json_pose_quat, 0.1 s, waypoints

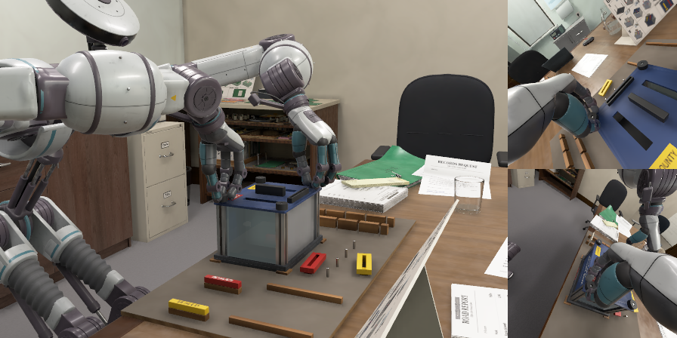R 588 -114 915, -1 -2 -100, 12 99 -2, 14, tips 21 39 153, 34 74 154, 9 74 154. L 726 75 914, 0 2 -100, -94 33 1, 15, tips 23 -40 153, 34 -74 154, 9 -75 155. Base. Camera 1177 -1154 1223, -43 88 -21, 90 44 -1
{"right": {"position": [0.588, -0.114, 0.915], "rotation": [0.004, -0.060, -0.998, 0.009], "gripper": 0.014, "thumb": [0.021, 0.039, 0.153], "index": [0.034, 0.074, 0.154], "middle": [0.009, 0.074, 0.154]}, "left": {"position": [0.726, 0.075, 0.914], "rotation": [0.004, -0.580, 0.815, 0.008], "gripper": 0.015, "thumb": [0.023, -0.040, 0.153], "index": [0.034, -0.074, 0.154], "middle": [0.009, -0.075, 0.155]}, "base": [0.000, 0.000, 0.000]}

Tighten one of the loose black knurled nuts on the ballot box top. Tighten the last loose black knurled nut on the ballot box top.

{"right": {"position": [0.587, -0.113, 0.915], "rotation": [0.002, -0.220, -0.975, 0.003], "gripper": 0.001, "thumb": [0.023, 0.048, 0.151], "index": [0.033, 0.070, 0.153], "middle": [0.008, 0.071, 0.153]}, "left": {"position": [0.727, 0.075, 0.915], "rotation": [0.000, -0.441, 0.897, 0.000], "gripper": 0.000, "thumb": [0.021, -0.049, 0.150], "index": [0.033, -0.071, 0.153], "middle": [0.009, -0.071, 0.153]}, "base": [0.000, 0.000, 0.001]}
